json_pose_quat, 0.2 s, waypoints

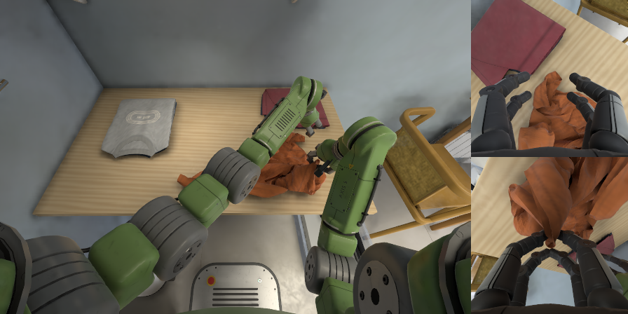R 463 -282 131, 37 1 -93, 65 71 27, 0, tips 19 -5 148, 18 11 148, -18 4 146, -18 -5 146. L 646 -270 123, 39 -32 -87, -79 -60 -13, 62, tips 18 39 146, 18 -39 147, -18 -39 147, -18 39 147. Base. Head 0 56. Camera 104 -2 693, 56 0 -83, 0 -100 0
{"right": {"position": [0.463, -0.282, 0.131], "rotation": [0.175, 0.372, 0.908, 0.075], "gripper": 0.000, "thumb": [0.019, -0.005, 0.148], "index": [0.018, 0.011, 0.148], "middle": [-0.018, 0.004, 0.146], "ring": [-0.018, -0.005, 0.146]}, "left": {"position": [0.646, -0.270, 0.123], "rotation": [0.054, 0.858, -0.443, 0.254], "gripper": 0.062, "thumb": [0.018, 0.039, 0.146], "index": [0.018, -0.039, 0.147], "middle": [-0.018, -0.039, 0.147], "ring": [-0.018, 0.039, 0.147]}, "base": [0.000, 0.000, 0.000], "head": [-0.001, 0.978]}

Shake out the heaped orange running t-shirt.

{"right": {"position": [0.463, -0.282, 0.110], "rotation": [0.175, 0.373, 0.908, 0.075], "thumb": [0.019, 0.033, 0.120], "index": [0.018, -0.040, 0.105], "middle": [-0.018, -0.041, 0.107], "ring": [-0.018, 0.040, 0.107]}, "left": {"position": [0.646, -0.270, 0.102], "gripper": 0.063, "index": [0.018, -0.040, 0.147], "middle": [-0.018, -0.040, 0.147], "ring": [-0.018, 0.040, 0.147]}}
